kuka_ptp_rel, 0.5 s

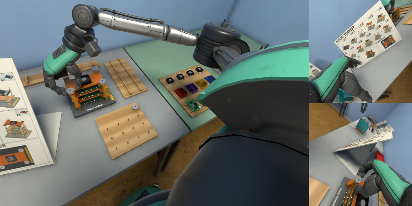R joints 75 53 -68 100 97 -64 -33, 507 -126 125, 1 1 -100, 29 96 1, 27, tips 15 26 124, 23 67 125, 6 68 125, -10 42 62, -22 39 56. L joints 59 116 -50 127 116 -48 -17, 383 371 213, 0 0 -100, -88 48 0, 96, tips 15 12 123, 21 -106 124, 4 -106 125, -13 -107 122, -28 -104 102. Torso joints 237. Base. Head -46 46. Camera 112 -58 483, 38 -50 -78, -71 -70 9

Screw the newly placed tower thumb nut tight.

R: PTP_REL {A1 0.82, A2 -8.62, A3 1.65, A4 -13.83, A5 9.31, A6 -15.82, A7 -28.85}
R: SET_ring({ring_x 0.1, ring_y -1.1, ring_z 2.2})
R: SET_little({little_x -0.4, little_y 0.2, little_z 1.1})
L: PTP_REL {A1 0.03, A2 0.11, A3 0.04, A4 0.17, A5 -0.02, A6 0.03, A7 0.11}
